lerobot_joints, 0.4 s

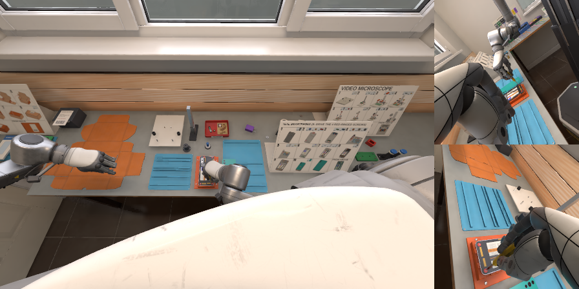R joints -10 24 -53 123 -10 -63 28, 348 -67 113, 0 2 -100, 87 49 1, 4, tips 17 42 133, 26 62 135, 7 63 134, -11 36 73. L joints 42 73 -79 87 -35 64 60, 451 302 240, -9 -29 -95, 30 91 -30, 0, tips 23 -48 87, 19 -50 134, 6 -47 80, -11 -44 71. Torso joints 917. Base. Head -18 60. Camera 116 -19 836, 47 -16 -87, -31 -95 0
{"right_j1.pos": -10.5, "right_j2.pos": 23.8, "right_j3.pos": -53.3, "right_j4.pos": 123.1, "right_j5.pos": -10.0, "right_j6.pos": -63.3, "right_j7.pos": 28.3, "right_grip.pos": 4, "right_thumb_x.pos": 17.3, "right_thumb_y.pos": 42.0, "right_thumb_z.pos": 132.7, "right_index_x.pos": 25.5, "right_index_y.pos": 61.7, "right_index_z.pos": 134.6, "right_middle_x.pos": 6.9, "right_middle_y.pos": 62.5, "right_middle_z.pos": 134.4, "right_ring_x.pos": -10.5, "right_ring_y.pos": 35.7, "right_ring_z.pos": 72.8, "left_j1.pos": 41.8, "left_j2.pos": 72.8, "left_j3.pos": -78.6, "left_j4.pos": 86.6, "left_j5.pos": -34.8, "left_j6.pos": 63.6, "left_j7.pos": 59.8, "left_grip.pos": 0, "left_thumb_x.pos": 22.5, "left_thumb_y.pos": -47.8, "left_thumb_z.pos": 86.5, "left_index_x.pos": 18.8, "left_index_y.pos": -50.4, "left_index_z.pos": 134.1, "left_middle_x.pos": 6.2, "left_middle_y.pos": -46.7, "left_middle_z.pos": 79.9, "left_ring_x.pos": -10.7, "left_ring_y.pos": -43.5, "left_ring_z.pos": 71.1, "t1.pos": 917.0, "forward.pos": 0.0, "left.pos": 0.0, "turn_left.pos": 0.0, "pan.pos": -18.1, "tilt.pos": 59.9}

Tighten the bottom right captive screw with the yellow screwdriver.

{"right_j1.pos": -15.6, "right_j2.pos": 16.6, "right_j3.pos": -51.1, "right_j4.pos": 120.3, "right_j5.pos": -21.7, "right_j6.pos": -65.5, "right_j7.pos": 35.1, "right_grip.pos": 0, "right_thumb_x.pos": 20.8, "right_thumb_y.pos": 60.6, "right_thumb_z.pos": 125.3, "right_index_x.pos": 23.9, "right_index_y.pos": 52.4, "right_index_z.pos": 131.5, "right_middle_x.pos": 6.4, "right_middle_y.pos": 52.6, "right_middle_z.pos": 129.9, "right_ring_x.pos": -10.5, "right_ring_y.pos": 35.7, "right_ring_z.pos": 72.8, "left_j1.pos": 41.9, "left_j2.pos": 72.7, "left_j3.pos": -78.6, "left_j4.pos": 86.6, "left_j5.pos": -34.9, "left_j6.pos": 63.6, "left_j7.pos": 60.0, "left_grip.pos": 0, "left_thumb_x.pos": 23.0, "left_thumb_y.pos": -47.8, "left_thumb_z.pos": 86.6, "left_index_x.pos": 17.6, "left_index_y.pos": -51.3, "left_index_z.pos": 134.4, "left_middle_x.pos": 6.2, "left_middle_y.pos": -46.7, "left_middle_z.pos": 79.8, "left_ring_x.pos": -10.6, "left_ring_y.pos": -43.5, "left_ring_z.pos": 71.0, "t1.pos": 916.8, "forward.pos": 0.0, "left.pos": 0.0, "turn_left.pos": 0.0, "pan.pos": -17.9, "tilt.pos": 59.9}
